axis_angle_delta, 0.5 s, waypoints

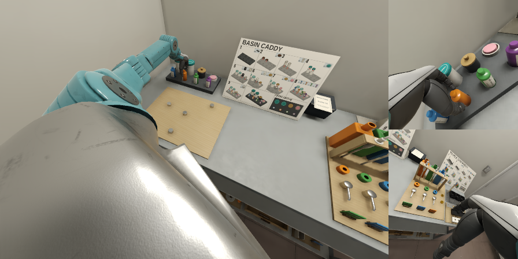R 461 -391 261, 0 -1 -100, 100 0 0, 96, tips 15 -12 123, 21 106 124, 4 106 125. L 478 716 74, 0 -1 -100, -84 -54 0, 23, tips 15 -20 125, 15 -74 125, 7 -44 74. Base. Camera 106 59 538, 32 47 -82, 83 -56 0

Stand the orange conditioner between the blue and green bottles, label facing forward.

right position: 0.0 0.0 0.0
left position: 0.0 0.0 0.0; rotation: -0.25 0.46 0.85 0.1; gripper: 0.0; thumb: 0.0 -0.9 0.0; index: 0.0 0.9 0.0; middle: 0.0 0.0 0.0
base: 0.0 0.0 0.0
